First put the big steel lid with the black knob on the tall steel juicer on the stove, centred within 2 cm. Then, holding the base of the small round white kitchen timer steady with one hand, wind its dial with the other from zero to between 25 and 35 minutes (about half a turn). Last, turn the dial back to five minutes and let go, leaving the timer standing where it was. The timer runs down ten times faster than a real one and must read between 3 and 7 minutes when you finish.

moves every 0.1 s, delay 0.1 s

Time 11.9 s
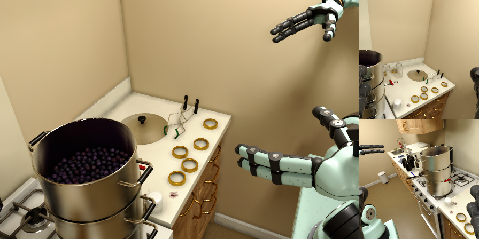C536 R594594490429530436442526577152t500408677i515590678m485590678e702584469 L548594364454517587586482548152t500592677i515409678m485409678e644579364

hold
R497502500t500504500i500497500m500497500
R494505500t500507500i500493500m500493500
R486511501t500510500i500490500m500490500
R477517503t500510500i500490500m500490500
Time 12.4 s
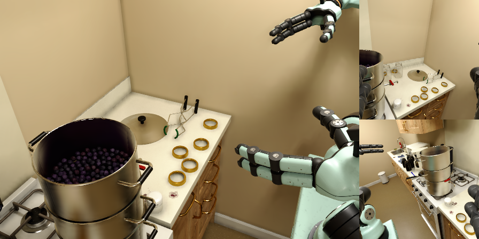C536 R591596490429530436442526577145t500415677i515583679m485583679e701583470 L548594364454517587586482548152t500592677i515409678m485409678e644579364

R468525505t500509500i500490500m500490500
R462530508t500507500i500489500m500489500
R458534511t500506499i500490499m500490499
R458535513t500506499i500490499m500490499
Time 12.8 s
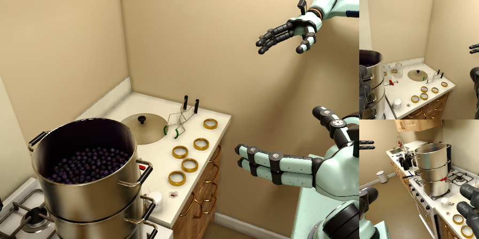C536 R576608493430530435441526576122t500426677i515570678m485570678e691579479 L548594364454517587586482548152t500592677i515409678m485409678e644579364

R458536515t500506500i500490500m500490500
R459536516t500507500i500489500m500489500
R459536518t500508500i500488500m500488500
R460535520501502500500t500509500i500488500m500488500
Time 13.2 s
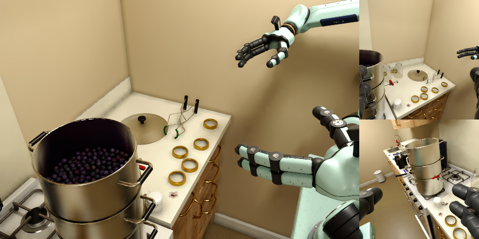C536 R559623500430530435441526576101t500434677i515557678m485557678e676577494 L548594364454517587586482548152t500592677i515409678m485409678e644579364

R460535521502505499500t500509500i500488500m500488500
R461535521503508499500t500509500i500489500m500489500
R462535522504511498500t500509500i500495500m500495500
R463534523504512498500t500509500i500496500m500496500
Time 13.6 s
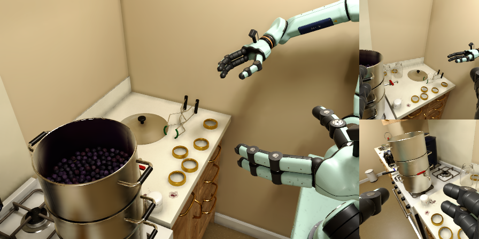C536 R542638509425533442448525582078t500444677i515545678m485545678e663579505 L548594364454517587586482548152t500592677i515409678m485409678e644579364

R463534523505511498500t500509500
R463535524505511498500t500501500
R463535524505511498500t500505499i500494499m500494499
R464534525505512498500t500502500i500499500m500499500
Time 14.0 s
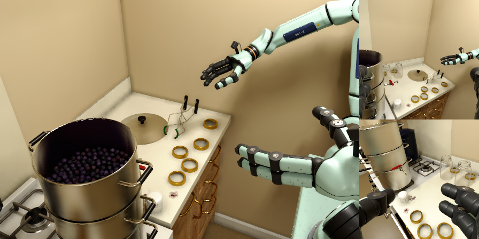C536 R527653519419539455461521589069t500451677i515542678m485542678e651582514 L548594364454517587586482548152t500592677i515409678m485409678e644579364

R464534525505512498500t500501500
R464535526504511498500t500503501i500503501m500503501
R464535526504511498500i500502500m500502500
R465534527505511498500t500503500
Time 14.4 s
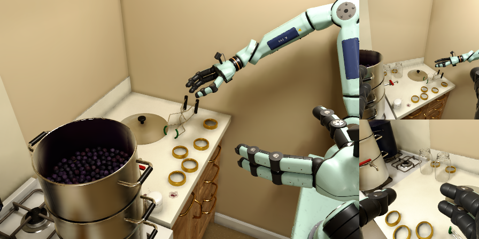C536 R511668529415543470475517595066t500455677i515543678m485543678e638588522 L548594364454517587586482548152t500592677i515409678m485409678e644579364

R465534526505511498500
R465535526505511498500
R464535526505512498500
R464535526505512498500e468524515
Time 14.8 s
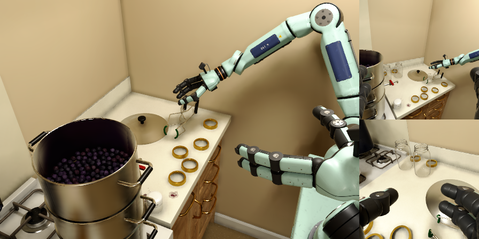C536 R497683540413548485489512599065t500456677i515543678m485543678e624596528 L548594364454517587586482548152t500592677i515409678m485409678e644579364

R465535525504511498500
R465536526504511498500
R464535525505511498500
R464535524505511498500
